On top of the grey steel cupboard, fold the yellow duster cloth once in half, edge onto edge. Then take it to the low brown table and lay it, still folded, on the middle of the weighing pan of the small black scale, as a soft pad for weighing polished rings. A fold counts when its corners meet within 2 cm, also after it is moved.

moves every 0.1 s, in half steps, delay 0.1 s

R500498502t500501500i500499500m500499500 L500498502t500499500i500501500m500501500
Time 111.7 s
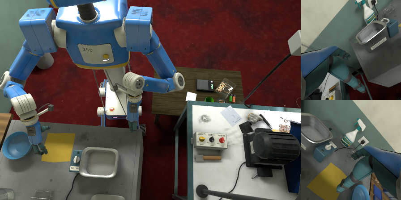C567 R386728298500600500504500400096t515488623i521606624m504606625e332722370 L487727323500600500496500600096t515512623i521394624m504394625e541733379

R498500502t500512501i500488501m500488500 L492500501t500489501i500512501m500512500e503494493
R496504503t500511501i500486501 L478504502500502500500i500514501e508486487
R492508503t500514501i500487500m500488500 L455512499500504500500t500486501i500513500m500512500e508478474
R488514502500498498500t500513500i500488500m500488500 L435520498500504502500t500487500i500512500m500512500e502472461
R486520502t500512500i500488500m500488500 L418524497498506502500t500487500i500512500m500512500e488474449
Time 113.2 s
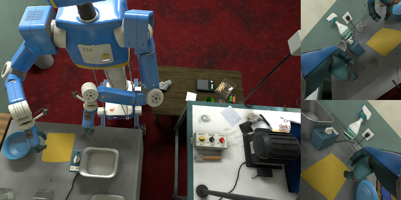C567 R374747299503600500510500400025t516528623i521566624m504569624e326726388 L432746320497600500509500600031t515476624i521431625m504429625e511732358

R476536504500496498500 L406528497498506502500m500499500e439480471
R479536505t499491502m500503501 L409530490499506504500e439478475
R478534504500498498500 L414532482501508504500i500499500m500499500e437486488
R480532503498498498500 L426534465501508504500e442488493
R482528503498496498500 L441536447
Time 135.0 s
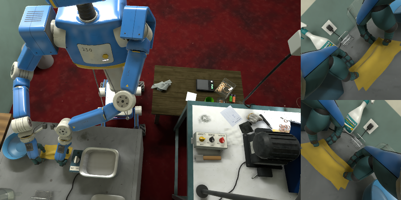C567 R363775285505599490513489401030t515524624i521570625m504569625e332734394 L393775284494599490522512597030t515476624i521431625m504431625e479709341

hold
hold
R500502498500496500500t501499501 L500504502500496500500
R499502496500494500500 L501504504500494500500
R497502494500490500500t501499501 L499504506500490502500
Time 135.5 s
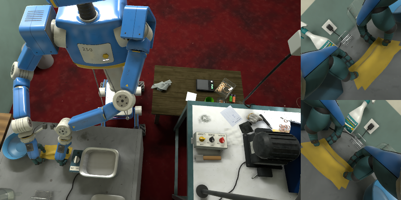C567 R363775285506599489514489402030t515524624i521570625m504569625e331734393 L393775284494599490521511597028t514474624i521431625m504431625e478709341

R497502494500488500500 L497504507500486502500t501503501
R495502493500486500500 L495504509500486500500e478496504
R497502494500486500500 L495504509500486500500t502504501e478488502
R497502494500488500500t499500500 L495504509500488500500t502505501e480490501
R497502494498490500500 L497504507500490500500t502506501e482492501
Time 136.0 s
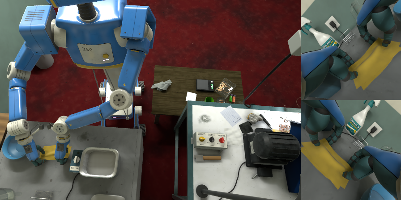C567 R362775284507599490525489404030t516524625i521570625m504569625e329730391 L392775286495599489510511599027t514473624i521431625m504431625e475708342

R497502496498492500500t498499499 L499504504500492500500e486492500
R500502498500496500500 Lt502506502e490492500
R500502500 Lt502507502
Rt498499500 L501504504
Rt499502500i500499500
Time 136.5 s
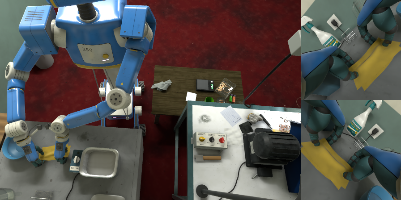C567 R362775283507599490529488405030t515524624i521570625m504569625e328729390 L392775286495599489505511599029t514474625i521431625m504431625e472705341

Rt500506499i500497499m500498499 Lt502506501
Rt501509498i500494499m500497499 Lt502511500i500495500m500495500
R500498500 L500502502t502525499i500484500m500484500
R502492500m500498500 L502496502t502527498
R502486502t500500501 L502490502t502524498
R500482502t500498502i500501501 L504486501t501514498e499482492
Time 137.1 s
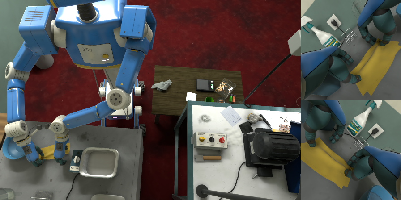C567 R362775283507599490529489405017t516533622i521564624m504566624e328729390 L391774286495599489505511599060t517493625i521418626m504418625e473705341

R500482502502498500500t499491502i500506501m500504501 L507482505500500500500t499499500
R500482500504498501500i500505501m500504501 L509484509502500500500t498490501
R502482500506498501500 L512490512504500501500t498488501
R502482500508498501500 L512494512504500501500
R500484500511498502500 L514498510504500501500
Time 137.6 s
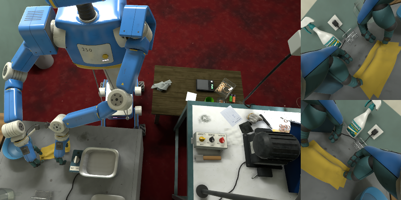C567 R361771282507600493530491405029t515525624i521569625m504569625e327727388 L393772287495599491505509599066t516496624i521415625m504415625e475702339

R500486498509498503500 L510502511
R500488500506498501500 L505504507502500500500
R500490502504498501500 L503504504
R500492502502498500500
R502496502 L503498504
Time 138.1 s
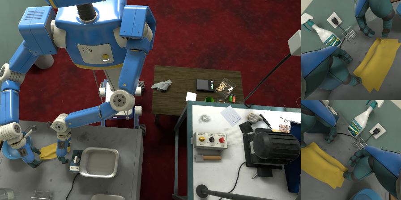C567 R361769282506600500532498405030t515524624i521569625m504569625e326724384 L395773289495600493505507600063t516492624i521415625m504415625e477703339

L503498504
hold
L501496504
L502494514
L502490526500498500500
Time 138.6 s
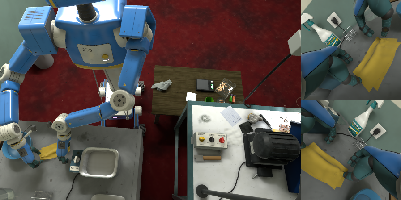C567 R361768282506600501533499405030t515524624i521569625m504569625e326724384 L394773290495600493505507600063t516492624i521415625m504415625e477703339

L503492528500488500500
L502496524500478500500
L501502520500476500500
L500506514500480500500
L501510508
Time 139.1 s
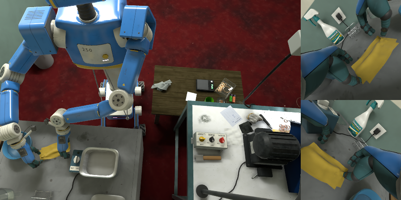C567 R361768282506600501533499405030t515524624i521569625m504569625e326724384 L395773295496600493491507599063t516492624i521415625m504415625e475705340

L503512506
hold
L502500502
Lt499499500
hold
hold
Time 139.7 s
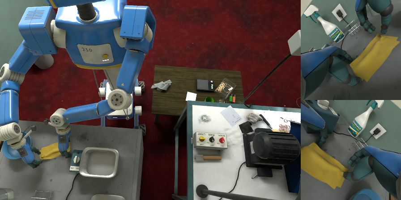C567 R361768282506600501533499405030t515524624i521569625m504569625e326724384 L395775296496600493488507599062t516492624i521415625m504415625e474707341

L502500502t499499501
L504502501
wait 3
L502504502498498500500
L501504504
L497504507498496498500
L495504509498494498500t500500499
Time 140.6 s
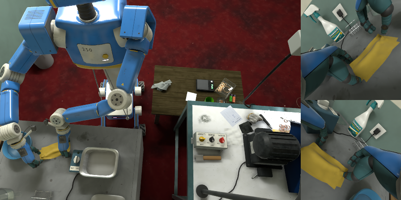C567 R361768282506600501533499405030t515524624i521569625m504569625e326724384 L394775296496600493487506599061t515491625i521415625m504415625e473707342

L495504509498494500500
L493504509500494500500
L495502509t502503500
L495502509498496500500t503503500
Lt503504501
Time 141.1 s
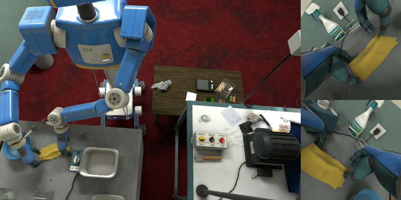C567 R361768282506600501533499405030t515524624i521569625m504569625e326724384 L393775298497600493483506598059t513489624i521415625m504415625e470707343

hold
hold
Lt502503500
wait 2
L499502504
L495502505498498500500
L493502505498496500500t501502500
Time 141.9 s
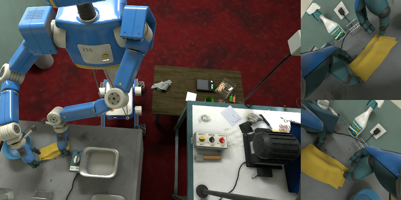C567 R361768282506600501533499405030t515524624i521569625m504569625e326724384 L393775298496600493481506598062t516492624i521415625m504415625e470707343

L493502505
L495502505500496500500
L495502505e485496505
L495502505498498500500t500500501
hold
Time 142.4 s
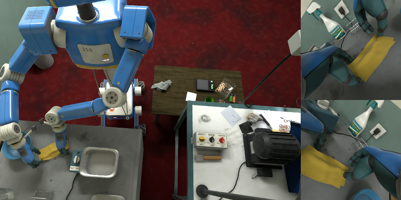C567 R361768282506600501533499405030t515524624i521569625m504569625e326724384 L391775299496600493478506597063t516493624i521415625m504415625e467707344

L498502502
L500502502t501500500
hold
hold
L500494502t502500500
L500486502e493482493
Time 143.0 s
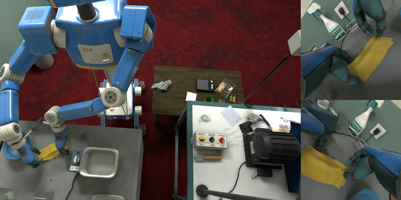C567 R361768282506600501533499405030t515524624i521569625m504569625e326724384 L390775299496600493478506597063t514493625i521415625m504415625e466707344

L502474502t501499500e494472487
L502468502t500499500e498474488
L503478504t499499500
L503490504
hold
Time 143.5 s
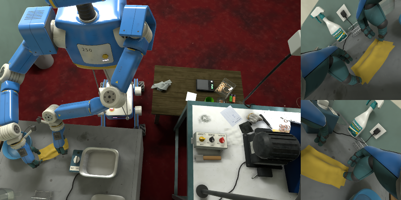C567 R361768282506600501533499405030t515524624i521569625m504569625e326724384 L390770299497600492478507597062t516492625i521415625m504415625e467702342

hold
R504496499500496500500 L502496500500498500500t500495500i500506500m500506500
R506496499500490500500 L502496498502496500500t500489500i500512500m500512500
R506496499500484502500 L501494496502494502500t500489500i500512500m500512500
R508496497500482500500 L503494495502494502500t500490500i500507500m500510500
R508494497500482500500 L503494495502494502500t500497500i500505500m500505500
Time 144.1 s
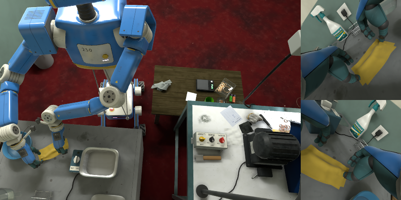C567 R361769282506600501537499407030t515524624i521569625m504569625e326723382 L390770298497600493476506597047t515485625i521423626m504423625e466702342

R510496498500480500500 L503492493502492502500t500497500m500503500e486486500
R508496499500480500500 L505492493502492502500t500500499i500501500m499500500e486482498
R508496497500480500500 L505492491502492502500t500495499i500503499m500502500e488484500
R508496497500480500500 L503494493504492501500t500497500i500501500m500501500
R510494496500482500500 L501492496502494502500t500497500i500503500
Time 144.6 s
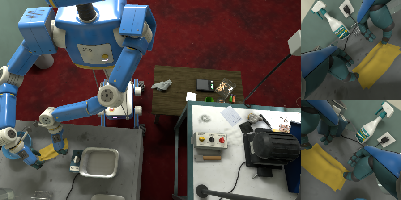C567 R363768281506600503555499417030t515524624i521569625m504569625e327722378 L390769296495600495469503595033t515478624i521430625m504430625e464699342

R508494499500486500500 L502494498502496502500t500494499i500505499m500502499
R506494501498488500500 Lt499500500i500499500m500499500
R504496501 L502496502500498500500t500501500m500499500
R502498502500498500500 L502496502
R502496502
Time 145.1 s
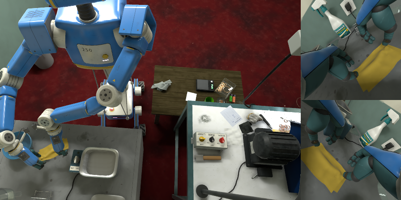C567 R364768280505600503565499424030t515524624i521569625m504569625e328721376 L390768295495600497465501594028t515474624i521432625m504431625e463698342

L502496502
R503498504 L502498502
R501508504 L501506504
R499518506 L499516508
R499524504500498500500 L499524506
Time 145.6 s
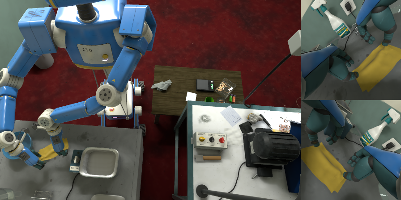C567 R364769280505600503565499424030t515524624i521569625m504569625e328721376 L390770295495600497465501594030t515475624i521431625m504431625e462699343

R500526502 L501526504
R502522502 L503524504
R503520504 L502520502
L504510501
R502502502
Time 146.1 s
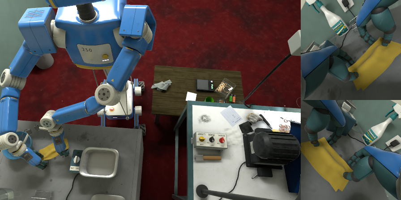C567 R364776280505600503566499425030t515524624i521569625m504569625e330724376 L390776295495600497465501594030t515476624i521431625m504431625e460702345

hold
Lt499501501
Rt501504500i500495500m500495500 Lt499497501i500505500m500504501
L500504502
Rt500504500i500495500m500495500 L501504504t499496500i500505500m500505500
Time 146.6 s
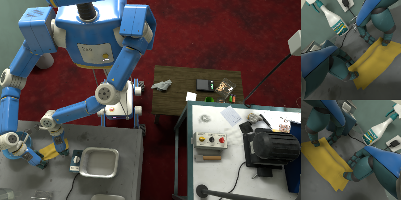C567 R364776280505600503566499425027t515525624i521567625m504567625e330724376 L390775296495600497465501594027t516474625i521433625m504432625e460702345

Rt500504500i500495500m500495500 L501504506t500495500i500505500m500506500
Ri500495500m500495500 L501504506t500495500i500505500m500506500
R502504500t500503500i500495500m500495500 L501504504t500496500i500505500m500505500
Rt500503500i500495500m500495500 L499504506t500495500i500505500m500506500
R502502500t500504500i500495500m500495500 L499504506t500495500i500505500m500506500
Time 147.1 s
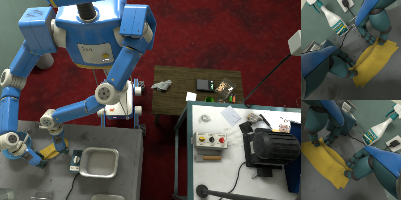C567 R364776280505600503566499425015t515530624i521559626m504560625e330724376 L389775297495600497465501594013t515468625i521440626m504440626e460703346

Ri500494500m500495500 L499504506t500495500i500506500m500506500
Rt500504500i500494500m500495500 L499502504t500495500i500506500m500506500
R500500500t500504500i500494499m500495500 L501502504t500495500i500506500m500506500
R500500500t500504500i500493498m500495500 Lt500495500i500507499m500506500
Rt500505500m500495500 Lt500494499i500506498m500505499
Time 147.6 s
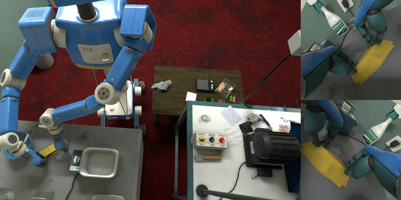C567 R364775280505600503566499425004t515534624i521552626m504553625e330724375 L388775298495600497465501594000t515463625i521447626m504448626e459703346

Rt500505500m500495500 Lt500495499i500504499m500502499
Rt500506500 L501502504t501489497i499506498m500503498
Rt500504499i500499500m500498499 Lt501485496i499509497m501505498
Rt500509497i499496499m500496498 Lt501484495m501505498
Rt501514495i499492497m500495497 Lt501485495i499510496
